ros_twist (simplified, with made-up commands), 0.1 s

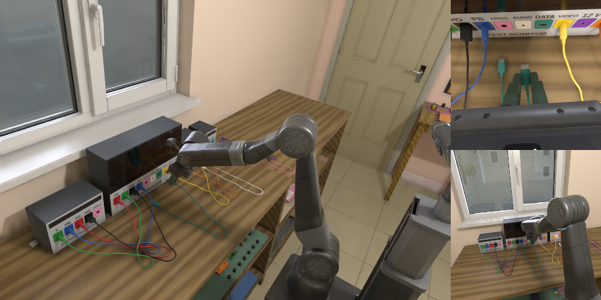R 648 66 99, 42 3 -91, 6 -100 0, 15. Base. Camera 7 811 851, 42 -74 -52, -83 -55 11

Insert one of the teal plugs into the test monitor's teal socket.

twist: {linear: {x: 0.166, y: -0.099, z: -0.042}, angular: {x: 0.01, y: 0.01, z: -0.23}}
gripper: {position: 0.000}
cmd_vel: {linear: {x: 0.000, y: 0.000}, angular: {z: 0.00}}
